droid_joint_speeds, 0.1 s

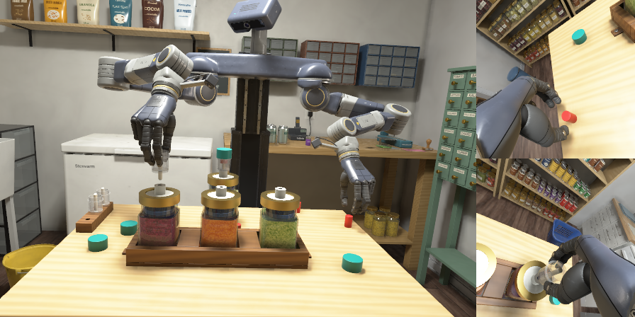R joints 51 97 -85 91 67 -74 59, 582 -259 1044, 0 1 -100, 96 -27 0, 28, tips 15 24 124, 24 67 125, 7 67 125, -11 42 56, -22 42 51. L joints 79 76 -112 128 30 -70 77, 396 259 884, -1 -1 -100, -97 -24 1, 40, tips 15 -19 124, 23 -74 126, 6 -75 125, -10 -40 66, -21 -39 59. Torso joints 572. Base. Camera 1277 -132 1187, -98 6 -19, 5 100 5

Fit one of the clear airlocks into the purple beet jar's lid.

[0.01, -0.04, -0.09, 0.09, -0.19, 0.06, 0.11, 0.87, 0.013, 0.098, -0.063, -0.006, -0.046, -0.029, -0.003, -0.035, -0.030, 0.000, 0.000, 0.000, 0.000, 0.000, 0.000, 0.00, 0.00, 0.00, 0.00, 0.00, 0.00, 0.00, 0.58, 0.000, 0.000, 0.000, 0.000, 0.000, 0.000, 0.000, 0.000, 0.000, 0.000, 0.000, 0.000, 0.000, 0.000, 0.000, 0.000, 0.000, 0.000, 0.00]
